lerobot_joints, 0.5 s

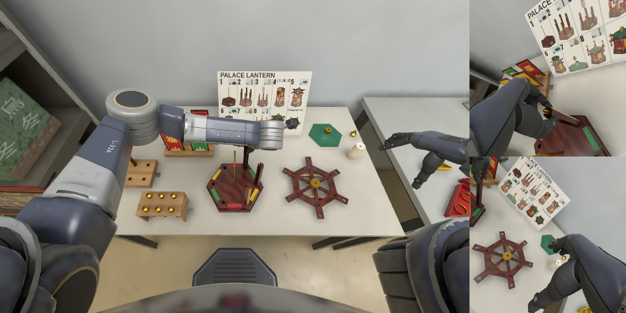R joints 92 46 -41 110 69 -107 -25, 346 -432 336, 0 1 -100, 97 26 1, 96, tips 15 -12 123, 21 106 124, 4 106 125, -13 107 122, -28 104 102. L joints -5 79 -103 77 47 -91 116, 500 -45 194, 1 1 -100, -88 -47 -1, 6, tips 16 -32 124, 16 -61 125, 6 -45 62, -10 -43 55, -22 -41 51. Torso joints 688. Base. Head 0 57. Camera 103 -2 755, 54 0 -84, 0 -100 0
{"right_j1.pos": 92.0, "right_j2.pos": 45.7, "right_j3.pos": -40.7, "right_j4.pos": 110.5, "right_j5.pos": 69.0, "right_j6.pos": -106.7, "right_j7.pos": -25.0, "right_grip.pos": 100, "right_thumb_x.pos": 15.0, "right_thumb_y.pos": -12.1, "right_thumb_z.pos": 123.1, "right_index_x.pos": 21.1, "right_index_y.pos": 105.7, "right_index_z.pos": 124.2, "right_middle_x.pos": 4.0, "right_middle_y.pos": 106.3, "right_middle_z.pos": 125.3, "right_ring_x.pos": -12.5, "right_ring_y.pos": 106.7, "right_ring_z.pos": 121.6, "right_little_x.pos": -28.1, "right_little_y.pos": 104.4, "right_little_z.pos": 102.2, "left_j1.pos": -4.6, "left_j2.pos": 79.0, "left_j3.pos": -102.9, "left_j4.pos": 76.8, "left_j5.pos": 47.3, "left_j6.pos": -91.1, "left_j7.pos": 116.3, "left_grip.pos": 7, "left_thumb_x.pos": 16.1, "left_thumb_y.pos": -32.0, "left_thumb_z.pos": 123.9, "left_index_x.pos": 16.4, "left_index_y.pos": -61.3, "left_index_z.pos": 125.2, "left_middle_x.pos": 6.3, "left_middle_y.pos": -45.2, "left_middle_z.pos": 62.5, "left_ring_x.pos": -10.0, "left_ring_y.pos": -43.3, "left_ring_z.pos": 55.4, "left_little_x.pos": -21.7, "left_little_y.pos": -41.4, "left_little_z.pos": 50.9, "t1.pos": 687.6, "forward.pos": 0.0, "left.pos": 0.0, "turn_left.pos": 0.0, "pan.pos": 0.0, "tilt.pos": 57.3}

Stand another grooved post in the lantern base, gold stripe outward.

{"right_j1.pos": 92.0, "right_j2.pos": 45.8, "right_j3.pos": -40.7, "right_j4.pos": 110.5, "right_j5.pos": 69.0, "right_j6.pos": -106.7, "right_j7.pos": -24.9, "right_grip.pos": 100, "right_thumb_x.pos": 14.9, "right_thumb_y.pos": -12.0, "right_thumb_z.pos": 123.1, "right_index_x.pos": 21.1, "right_index_y.pos": 105.6, "right_index_z.pos": 124.3, "right_middle_x.pos": 3.9, "right_middle_y.pos": 106.3, "right_middle_z.pos": 125.3, "right_ring_x.pos": -12.6, "right_ring_y.pos": 106.7, "right_ring_z.pos": 121.6, "right_little_x.pos": -28.2, "right_little_y.pos": 104.3, "right_little_z.pos": 102.2, "left_j1.pos": -4.6, "left_j2.pos": 78.9, "left_j3.pos": -103.0, "left_j4.pos": 76.7, "left_j5.pos": 47.3, "left_j6.pos": -91.1, "left_j7.pos": 116.3, "left_grip.pos": 19, "left_thumb_x.pos": 15.9, "left_thumb_y.pos": -22.5, "left_thumb_z.pos": 124.1, "left_index_x.pos": 16.1, "left_index_y.pos": -70.8, "left_index_z.pos": 125.3, "left_middle_x.pos": 6.3, "left_middle_y.pos": -44.2, "left_middle_z.pos": 67.5, "left_ring_x.pos": -10.0, "left_ring_y.pos": -41.3, "left_ring_z.pos": 59.5, "left_little_x.pos": -21.7, "left_little_y.pos": -41.4, "left_little_z.pos": 53.9, "t1.pos": 687.5, "forward.pos": 0.0, "left.pos": 0.0, "turn_left.pos": 0.0, "pan.pos": 0.2, "tilt.pos": 57.2}
